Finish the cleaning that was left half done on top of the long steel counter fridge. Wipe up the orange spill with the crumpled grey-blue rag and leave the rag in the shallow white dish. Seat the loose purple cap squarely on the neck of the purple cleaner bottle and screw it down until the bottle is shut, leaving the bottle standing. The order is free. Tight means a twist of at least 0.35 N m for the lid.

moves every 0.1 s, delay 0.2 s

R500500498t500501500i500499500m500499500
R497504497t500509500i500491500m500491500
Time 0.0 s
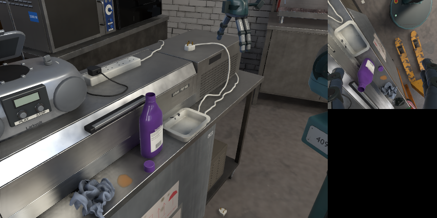C532 R549561447500600500542500409106t500437622i510562623m490562623e598506417

R492511494500499500500t500512500i500488500m500488500
R485520490500498500500t500511499i500489499m500489499
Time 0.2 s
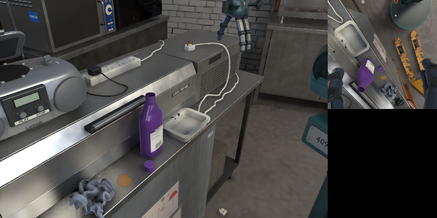C532 R549561447500600500542500409106t500438622i510561623m490561623e598506417

R479528487501496500500t500508499i500490499m500490499
R475534485501495500500t500506500i500489500m500489500
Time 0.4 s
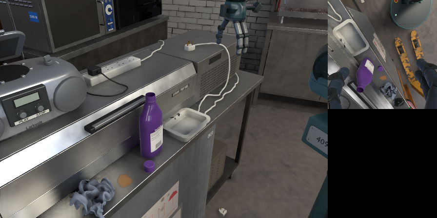C532 R547564446500600500543500410091t500446623i510552624m490552624e597506417

R472538484500494500500t500506500i500488500m500488500
R471540483500494501500t500506500i500488500m500488500
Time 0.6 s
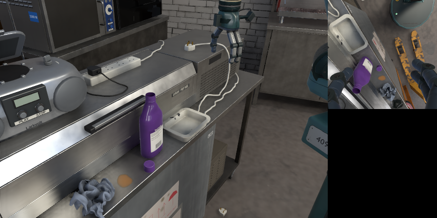C532 R542571443500600500546500411081t500451622i510546623m490546623e594506417

R471541483500494501500t500507500i500495500m500495500
R472541483500494501500t500508500i500495500m500495500
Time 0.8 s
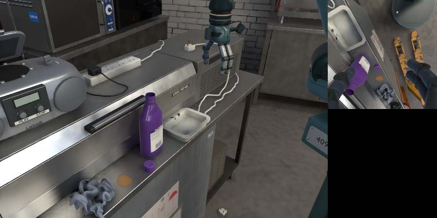C532 R536580440501600500550500413070t500454622i510539623m490539623e589508417

R471540483500494501500t500509500
R471540483500494501500t500499500i500496500m500496500
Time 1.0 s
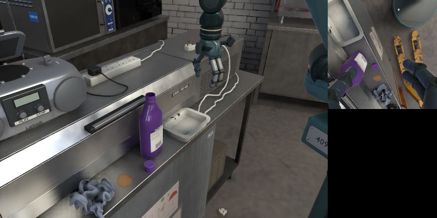C532 R530589436501600500553500415062t500458622i510535623m490535623e582510418

R471540483500494501500t500508500i500490499m500490499
R472540483501494500500t500503500i500499500m500499500
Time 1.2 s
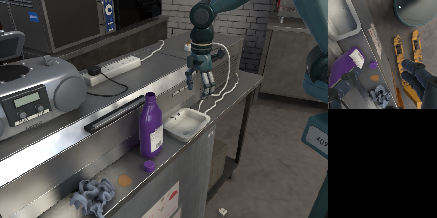C532 R524597433500600500557500418055t500463622i510533623m490533623e574513418

R472540483501494501500t500509499i500496500m500496500
R471541484500494501500t500500499i500504500m500504500
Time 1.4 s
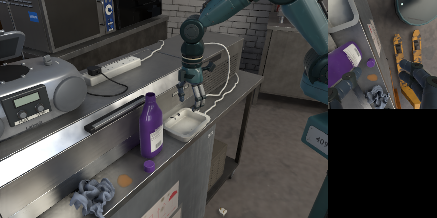C532 R517606429500600500561499421049t500465623i510529623m490529623e566517417

R471541484500494501500t500499500
R472540484500494501500i500504500m500504500
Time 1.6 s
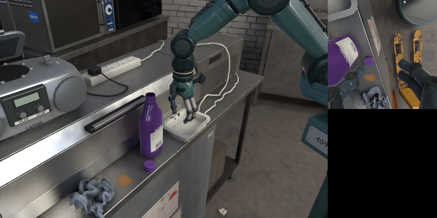C532 R511615426501600500564500423045t500469622i510529623m490529623e558523416

R472540484500494501500
R474537485500495501500
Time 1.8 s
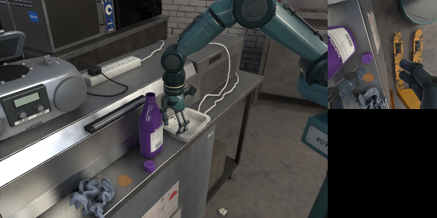C532 R505624422501600500568499426049t500467622i510531623m490531623e551530414

R477533487501496501500
R482526490
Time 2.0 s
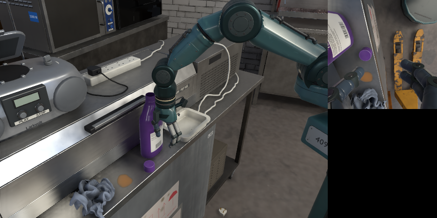C532 R499633419501600500571499430051t500467622i510532623m490532623e544537412

R487518493500499501500
R493509496
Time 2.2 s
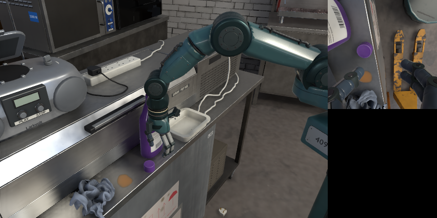C532 R494640416501600500573500431051t500467622i510532623m490532623e539545410

R498503498
hold
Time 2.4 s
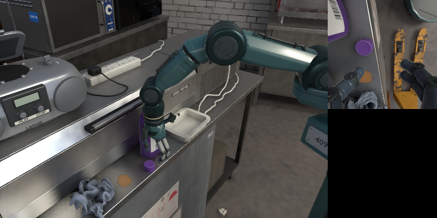C532 R491643415501600500573500432051t500467622i510532623m490532623e536550409

hold
hold
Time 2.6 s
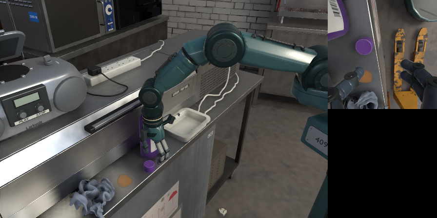C532 R491644415500600500573500432051t500467622i510532623m490532623e536551408

hold
hold
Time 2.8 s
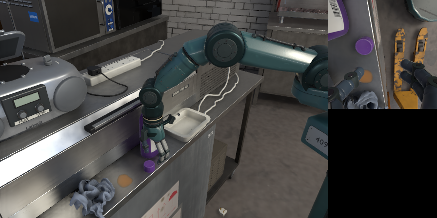C532 R491644415500600500573500432051t500467622i510532623m490532623e536551408

R502498499
hold
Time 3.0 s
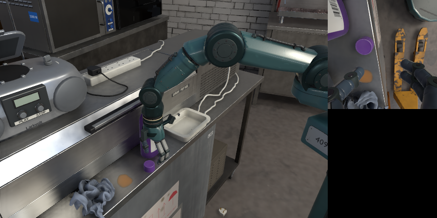C532 R491644415500600500573500432051t500467622i510532623m490532623e536551408

hold
R502500501
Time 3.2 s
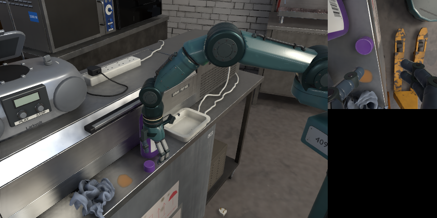C532 R491644415500600500573500432051t500467622i510532623m490532623e536551408

R499506505
R496514511
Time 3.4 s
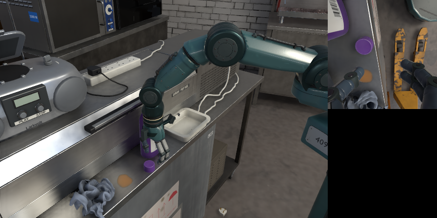C532 R491644415500600500573500432051t500467622i510532623m490532623e536551408

R493522515
R491527518
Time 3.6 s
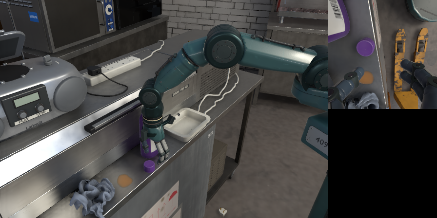C532 R491646416500600500573500432051t500467622i510532623m490532623e536552409

R494528514
R497526508
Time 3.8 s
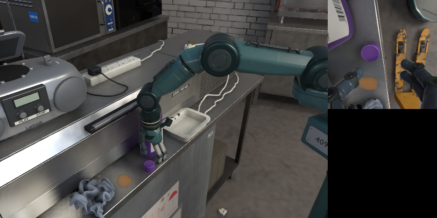C532 R489651420500600500573499432051t500467622i510532623m490532623e534558410

R500522504
R501518502
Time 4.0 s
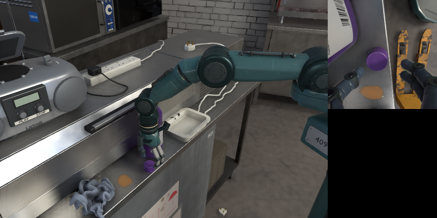C532 R487657423501600500573499432051t500467622i510532623m490532623e534566411

R501510501
hold
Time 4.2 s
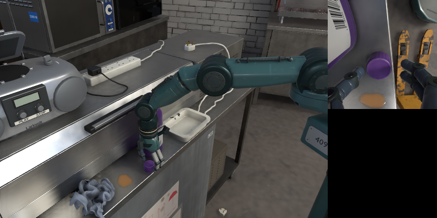C532 R487662424500600500573500432051t500467622i510532623m490532623e534572411

hold
Rt500504500i500496500m500496500
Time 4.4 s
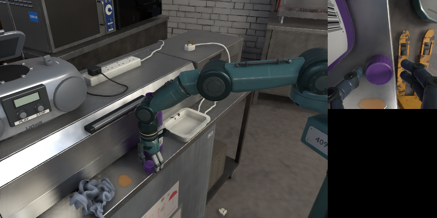C532 R487664424500600500573500432051t500467622i510532623m490532623e534575411

Rt500505500i500495500m500495500
Rt500505500i500495500m500495500
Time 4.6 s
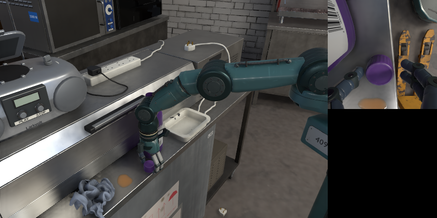C532 R487664424500600500573500432051t500467622i510532623m490532623e534576411

Rt500505500i500495500m500495500
Rt500505500i500495500m500495500
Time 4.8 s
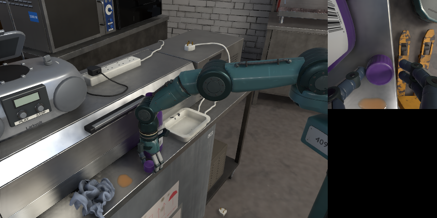C532 R487664424500600500573500432045t500470622i510529623m490529623e534575411

Rt500505500i500495500m500495500
Rt500505500i500495500m500495500
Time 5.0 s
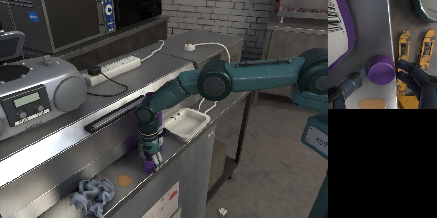C532 R487664424500600500573500432039t500473622i510527623m490527623e534575411

Rt500501500i500495500m500495500
Rt500506498i500496499m500496499
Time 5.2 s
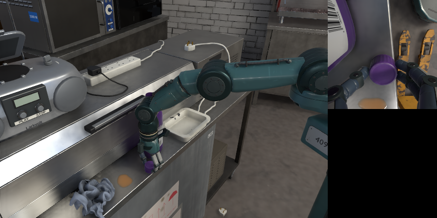C532 R487664424500600500573500432035t500475622i510524623m490524623e534575411

Rt500516495i500490497m500490497
Rt500525490i500484494m500484494
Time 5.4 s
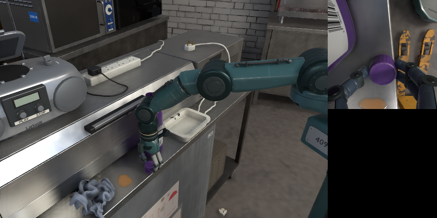C532 R487664424500600500573500432034t500475623i510523623m490523623e534575411

Rt500525490i500482494m500482494
Rt500525490i500481494m500481494
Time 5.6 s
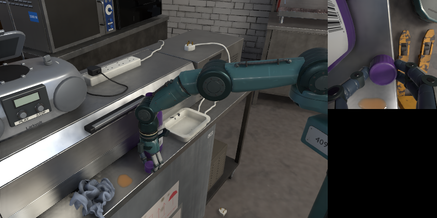C532 R487664424500600500573500432031t500477622i510523623m490523623e534575411

hold
hold
